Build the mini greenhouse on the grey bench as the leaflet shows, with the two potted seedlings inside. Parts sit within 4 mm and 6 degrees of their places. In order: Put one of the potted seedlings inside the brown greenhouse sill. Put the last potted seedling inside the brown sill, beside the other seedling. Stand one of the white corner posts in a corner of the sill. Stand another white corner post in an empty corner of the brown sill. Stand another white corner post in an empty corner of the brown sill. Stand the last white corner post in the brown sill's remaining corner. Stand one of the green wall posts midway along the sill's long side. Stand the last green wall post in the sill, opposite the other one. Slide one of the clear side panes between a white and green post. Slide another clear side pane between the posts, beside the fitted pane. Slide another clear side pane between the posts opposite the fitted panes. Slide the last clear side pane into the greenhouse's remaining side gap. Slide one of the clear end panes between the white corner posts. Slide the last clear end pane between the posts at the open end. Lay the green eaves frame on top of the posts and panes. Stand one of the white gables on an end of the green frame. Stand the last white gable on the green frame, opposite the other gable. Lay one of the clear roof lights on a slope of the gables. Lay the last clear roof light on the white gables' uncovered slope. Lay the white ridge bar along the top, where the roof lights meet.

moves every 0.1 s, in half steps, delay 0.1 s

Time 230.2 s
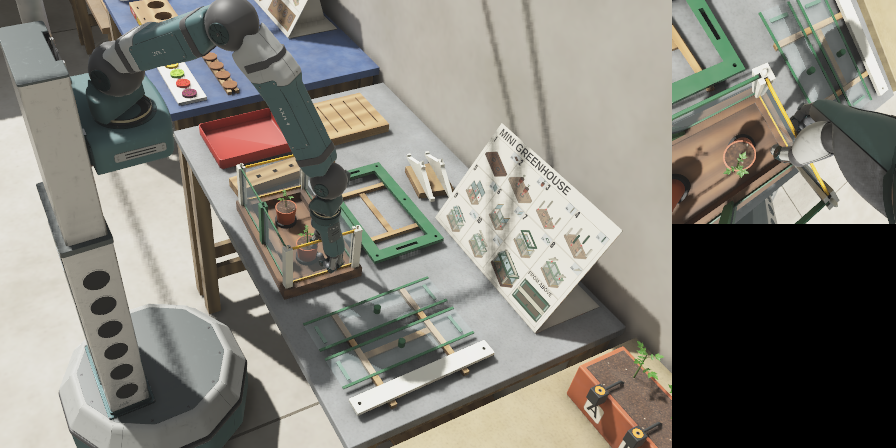C543 R496779534454577545553564444011t518544623i522571592m505568598e455648546

R500498500t498503499
Rt498503499
R501492497
R503482497
R503466497
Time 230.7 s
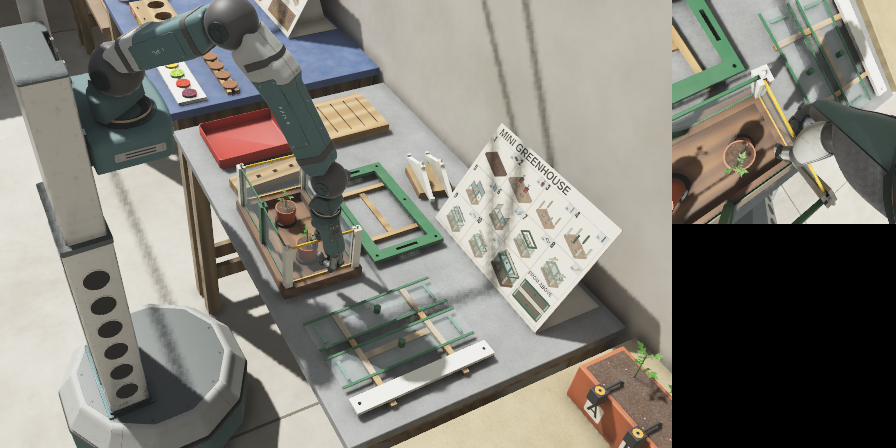C543 R497777534454577545553564444008t517547622i522571592m505568598e455648546

R500450500
R500436500
R500428500
R498436501
R500454500
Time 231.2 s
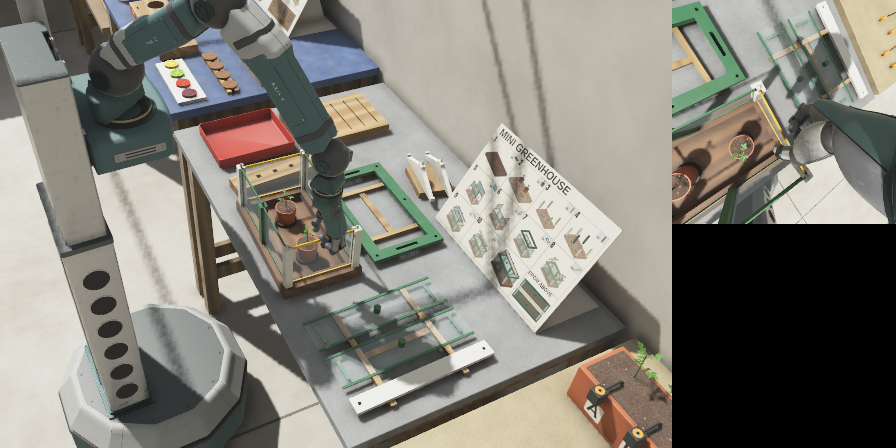C543 R497762534455577545553564444008t517547622i522571592m505568598e449639548

R500474500
hold
hold
hold
Rt500499500i500500503m500501500
Rt499487504i499504518m500503505
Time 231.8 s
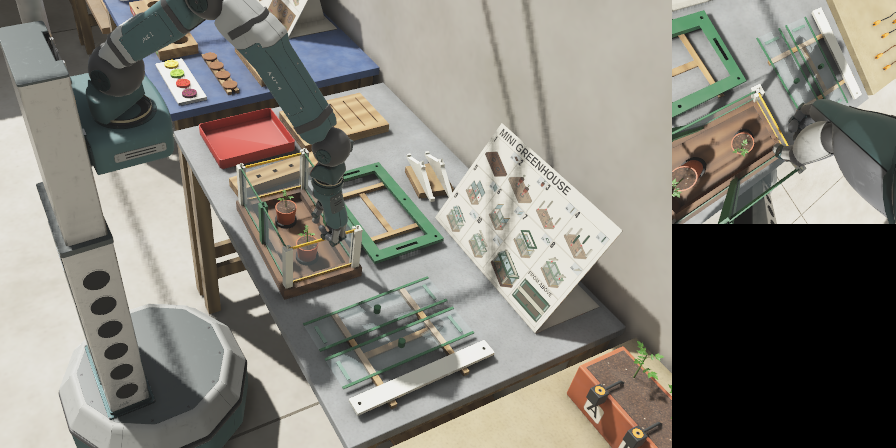C543 R497757534454577545553564444008t517547622i522571592m505568598e446635549

Rt498466506i499517530m500514518
Rt497452502i499531526m499524522
Rt500455497m499530518
Rt501471495
Rt501486497i500505499
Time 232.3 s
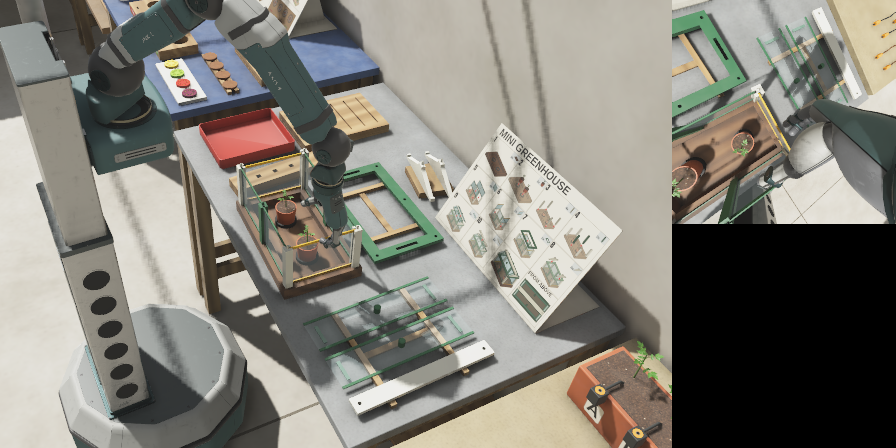C543 R497757534454577545553564444088t515497625i521602625m505597623e446635549

Rm500506501
hold
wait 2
R503492501500498500500t500511501i500484501m500487500
R506484505499496498500
R514482517498490494500t500514500i500487500m500488500
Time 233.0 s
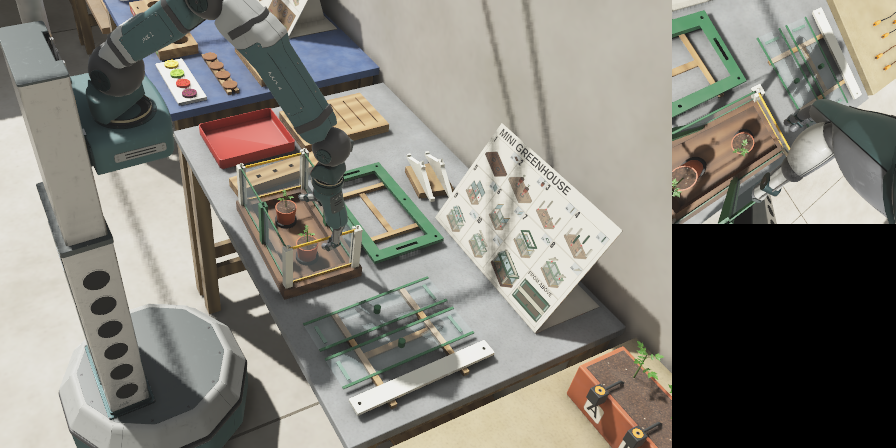C543 R497757534454577545553564444096t515491624i521601625m504603625e446635549

R523484526497484490500t500512500i500489500m500488500
R533488538494476487500t500513500i500488500m500488500
R541494546493470483500t500513500i500495500m500488500
R545498551493468483500t500505500i500495500m500495500
R546502555493468483500t500503500m500496500
